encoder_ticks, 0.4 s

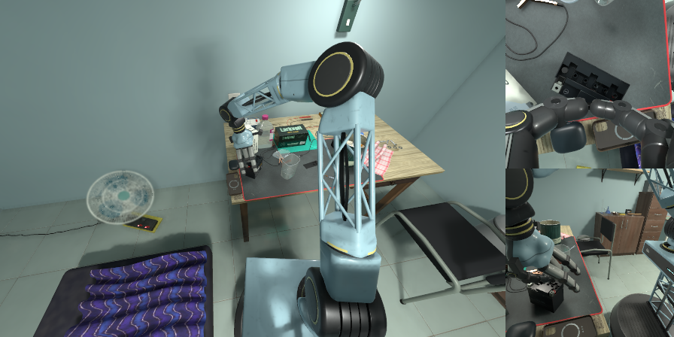R joints 1 39 40 95 -38 71 -127, 667 239 863, -5 -28 -96, -100 0 5, 1, tips 0 -14 158, 30 108 169, 0 10 161, -30 107 169. Torso joints 347. Base. Head 2 48. Camera 19 206 1497, 67 2 -74, 3 -100 0
2055,2494,2502,3134,1613,2854,608,1,0,-14,158,30,108,169,0,10,161,-30,107,169,347,0,0,2048,2070,2595

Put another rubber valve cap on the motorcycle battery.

1867,2576,2385,3044,1483,3096,690,0,0,-12,157,30,108,169,0,7,159,-30,107,169,347,0,0,2048,2071,2595
